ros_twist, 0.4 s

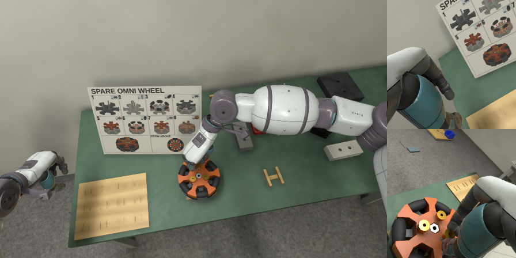R 696 41 905, -1 2 -100, -31 95 2, 6, tips 22 40 153, 24 76 155, 9 56 79. L 780 470 988, 0 0 -100, -97 24 0, 14, tips 21 -34 153, 23 -82 155, 8 -54 93. Base. Camera 397 148 1687, 48 -16 -86, -36 -93 -3

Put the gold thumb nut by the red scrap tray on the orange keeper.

right_twist: {linear: {x: -0.001, y: 0.008, z: -0.005}, angular: {x: 0.01, y: 0.01, z: 0.00}}
right_gripper: {position: 0.000}
right_thumb: {thumb_x: 0.000, thumb_y: 0.000, thumb_z: 0.000}
right_index: {index_x: 0.000, index_y: 0.000, index_z: 0.000}
right_middle: {middle_x: 0.000, middle_y: 0.000, middle_z: 0.000}
left_twist: {linear: {x: 0.000, y: 0.000, z: 0.000}, angular: {x: 0.00, y: 0.00, z: 0.00}}
left_gripper: {position: 0.014}
left_thumb: {thumb_x: 0.000, thumb_y: 0.000, thumb_z: 0.000}
left_index: {index_x: 0.000, index_y: 0.000, index_z: 0.000}
left_middle: {middle_x: 0.000, middle_y: 0.000, middle_z: 0.000}
cmd_vel: {linear: {x: 0.000, y: 0.000}, angular: {z: 0.000}}
